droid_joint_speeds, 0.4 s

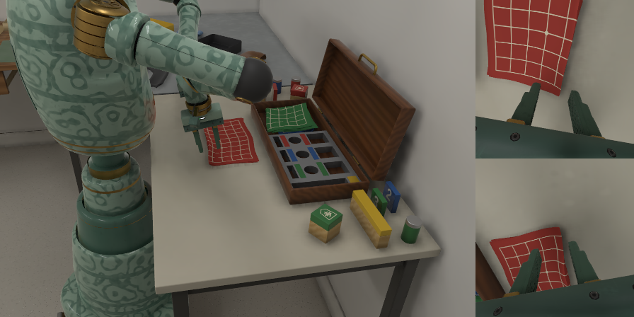R joints 80 25 -120 128 -162 92 3, 290 -97 860, 18 -2 -98, -98 11 -18, 40. L joints 78 34 -117 128 -163 88 -14, 311 124 858, 19 -2 -98, -98 8 -20, 41. Torso joints 380. Base. Camera 92 -1146 1537, 22 80 -56, 97 -25 1

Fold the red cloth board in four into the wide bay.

[0.12, 0.29, 0.08, 0.19, 0.26, -0.06, -0.12, 0.64, -0.02, -0.02, 0.26, -0.06, 0.29, 0.18, 0.25, 0.59, 0.000, 0.000, 0.000, 0.000]
